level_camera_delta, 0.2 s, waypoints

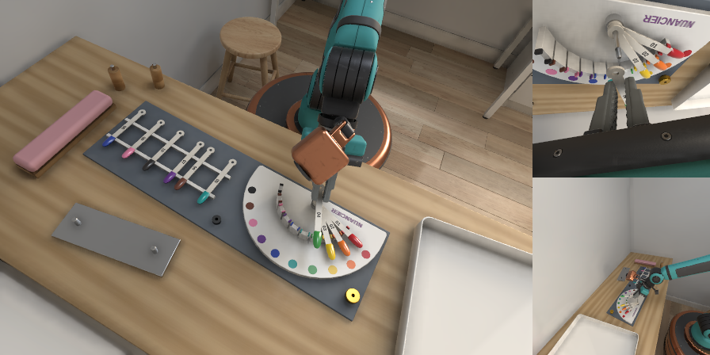R 147 554 328, -8 82 -56, 99 1 -13, 11. Camera 653, 6 84 54, 100 -7 0

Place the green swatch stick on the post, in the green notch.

R505505497500501499496
